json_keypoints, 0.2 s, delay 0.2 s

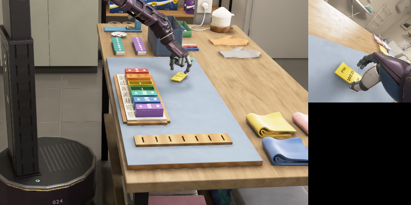R 432 -572 64, 0 0 -100, 65 -76 0, 48, tips 13 9 105, 20 69 106, 6 69 106, -8 34 56, -18 33 50. Base. Camera -461 -2287 773, 38 83 -41, 92 -40 5
{"arm": {"points": [432.3, -572.6, 183.9, 410.4, -546.6, 64.0, 454.3, -598.0, 63.9], "thumb": [13.0, 8.9, 104.9], "index": [19.8, 69.0, 105.6], "middle": [5.6, 69.2, 105.7], "ring": [-8.4, 33.8, 56.1], "little": [-17.9, 32.9, 50.5]}, "base": [0.0, 0.0, 0.000]}

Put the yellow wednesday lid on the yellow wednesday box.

{"arm": {"points": [435.9, -571.9, 181.5, 413.0, -546.6, 61.5, 458.5, -597.3, 61.5], "thumb": [13.1, 8.6, 104.9], "index": [19.8, 69.3, 105.6], "middle": [5.6, 69.4, 105.7], "ring": [-8.4, 34.6, 55.6], "little": [-17.8, 32.9, 50.6]}, "base": [0.0, 0.1, 0.000]}
